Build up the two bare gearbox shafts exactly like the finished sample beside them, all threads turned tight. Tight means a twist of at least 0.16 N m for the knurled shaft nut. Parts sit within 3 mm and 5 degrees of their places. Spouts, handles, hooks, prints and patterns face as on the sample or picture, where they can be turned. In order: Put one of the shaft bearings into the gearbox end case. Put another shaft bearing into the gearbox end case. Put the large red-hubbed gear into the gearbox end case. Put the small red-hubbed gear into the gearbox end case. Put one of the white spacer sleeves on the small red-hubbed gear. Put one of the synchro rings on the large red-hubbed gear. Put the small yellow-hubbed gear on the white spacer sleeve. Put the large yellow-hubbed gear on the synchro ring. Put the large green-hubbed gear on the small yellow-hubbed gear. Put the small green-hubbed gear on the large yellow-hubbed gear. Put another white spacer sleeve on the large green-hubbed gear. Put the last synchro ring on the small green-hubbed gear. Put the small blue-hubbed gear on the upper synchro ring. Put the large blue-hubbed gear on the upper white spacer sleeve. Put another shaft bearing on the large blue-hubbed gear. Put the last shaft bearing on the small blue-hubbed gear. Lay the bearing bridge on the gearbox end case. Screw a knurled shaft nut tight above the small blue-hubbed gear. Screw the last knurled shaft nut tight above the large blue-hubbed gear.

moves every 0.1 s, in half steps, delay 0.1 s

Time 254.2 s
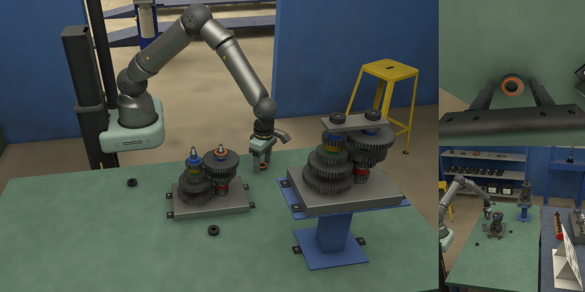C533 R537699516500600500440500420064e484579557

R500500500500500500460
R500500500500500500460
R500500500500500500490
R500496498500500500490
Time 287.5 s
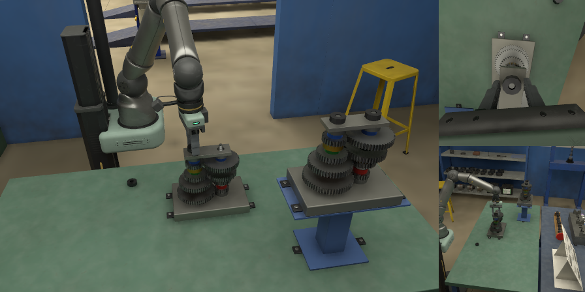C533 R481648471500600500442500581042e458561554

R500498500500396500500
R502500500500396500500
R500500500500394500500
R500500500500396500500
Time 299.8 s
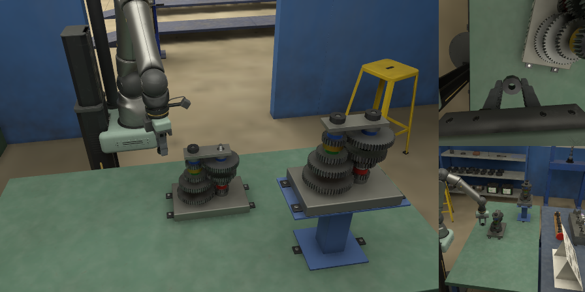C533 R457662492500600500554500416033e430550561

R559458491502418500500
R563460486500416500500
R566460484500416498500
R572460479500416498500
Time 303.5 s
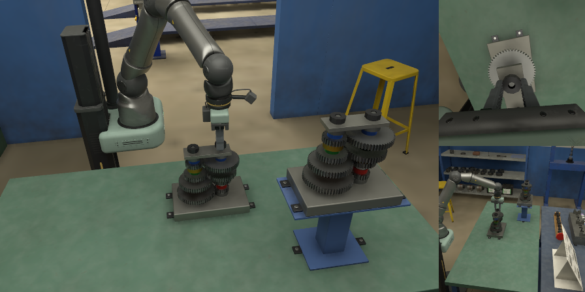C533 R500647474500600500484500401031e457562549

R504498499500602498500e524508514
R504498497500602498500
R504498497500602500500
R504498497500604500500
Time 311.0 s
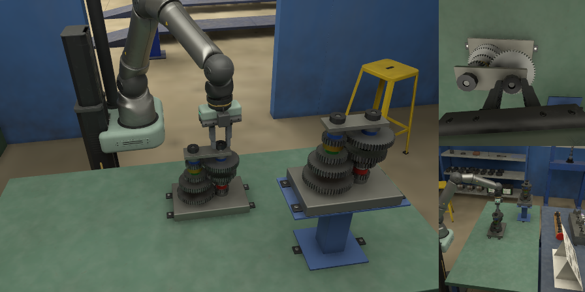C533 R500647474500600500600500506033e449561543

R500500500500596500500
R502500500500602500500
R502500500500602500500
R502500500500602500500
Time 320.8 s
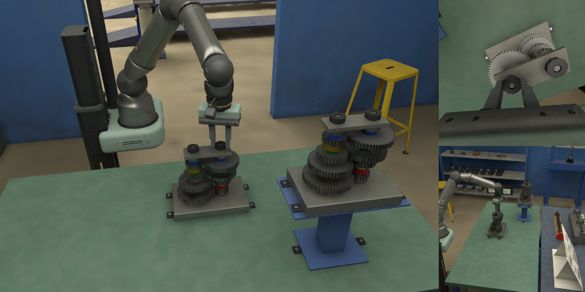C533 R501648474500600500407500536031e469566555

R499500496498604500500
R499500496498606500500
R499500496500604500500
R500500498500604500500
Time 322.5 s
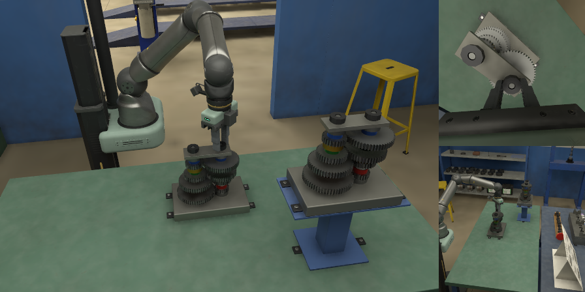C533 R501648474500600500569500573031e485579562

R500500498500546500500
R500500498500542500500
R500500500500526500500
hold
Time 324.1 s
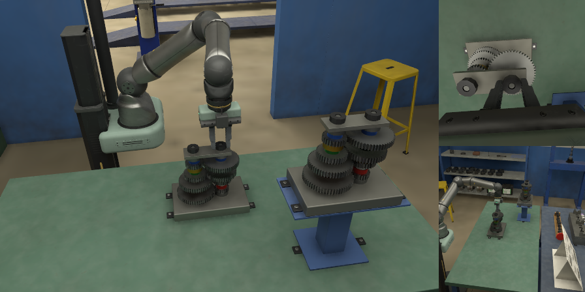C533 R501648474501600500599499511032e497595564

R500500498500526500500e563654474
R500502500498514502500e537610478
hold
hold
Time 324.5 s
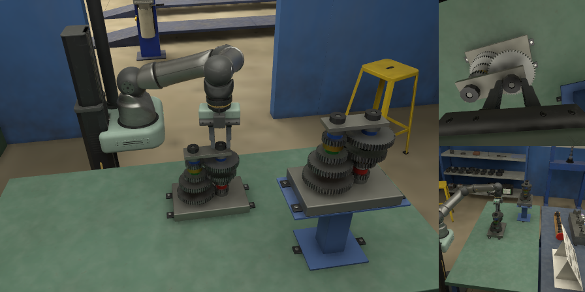C533 R500648474500600500600500498033e506616560

hold
R502502502500502500527
hold
R500502500
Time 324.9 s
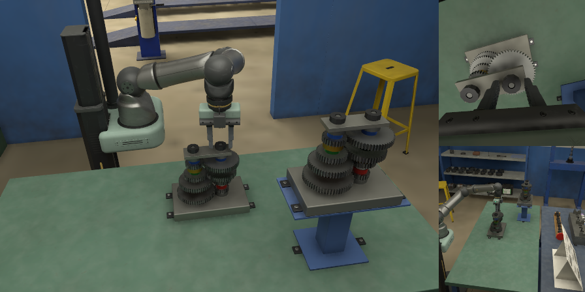C533 R501648474500600500600500497060e506616561

hold
R498490500500498500500
R500474502500494500500e489462506
R499452506500486500500e481440509
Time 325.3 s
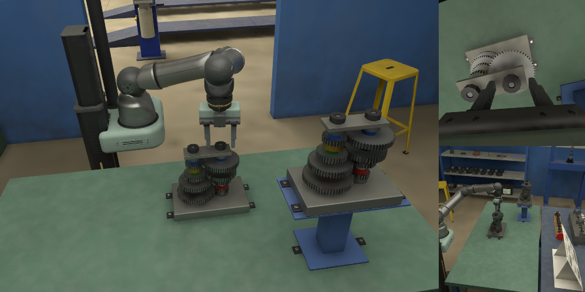C533 R501646474500600500600500499060e505612561

R498430512500478500500e472424514
R497418523500472500500e470424519
R495414531500470500500e475440522
R495424533500474500500e477450524
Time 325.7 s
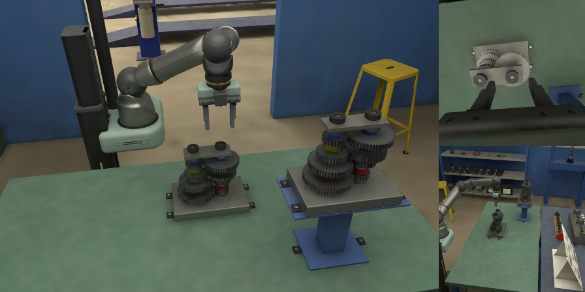C533 R500627480500600500598500521060e499597565

R494442527500480500500e473448524
R497460521500486500500e477456520
R498476512500492500500
R499488506500496502500
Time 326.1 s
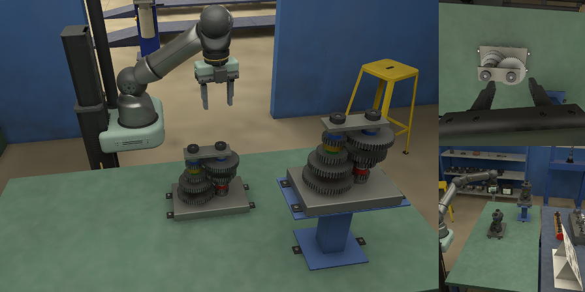C533 R499619483500600500595500530060e495589569

hold
hold
hold
hold
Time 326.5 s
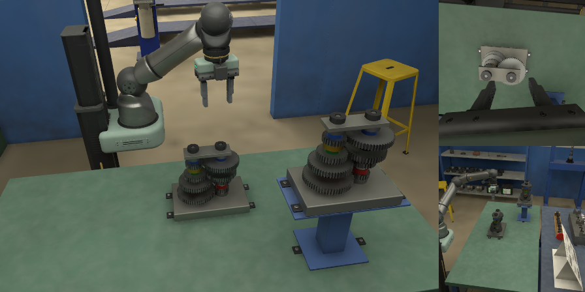C533 R499618484500600500595500530060e494588569

hold
hold
hold
hold
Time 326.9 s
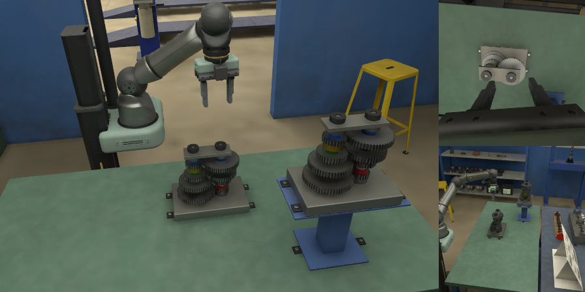C533 R499618484500600500595500530060e494589569

hold
hold
hold
hold
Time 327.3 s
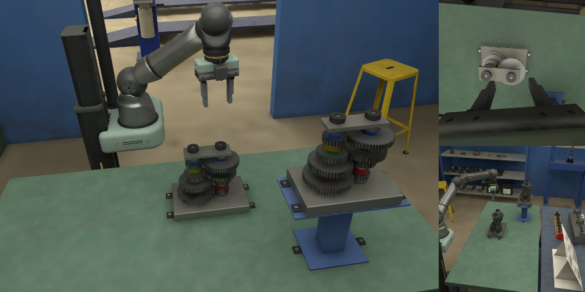C533 R499618484500600500595500530060e494589569

done
